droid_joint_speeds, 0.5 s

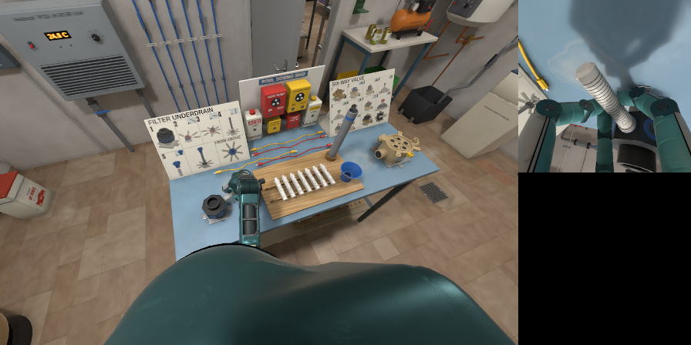R joints 24 6 106 9 -64 -152, 512 -101 917, 33 35 -88, -75 66 -2, 13, tips 0 -10 146, 22 13 153, -8 5 147. Torso joints 755. Base. Head -26 55. Camera 98 -36 1639, 51 -25 -82, -44 -90 0

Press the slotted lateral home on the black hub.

[0.05, 0.05, -0.06, 0.05, 0.00, -0.07, 0.88, 0.000, 0.002, -0.001, -0.002, -0.001, -0.002, 0.001, -0.001, -0.002, 0.000, 0.000, 0.000, 0.004, 0.00, 0.00]
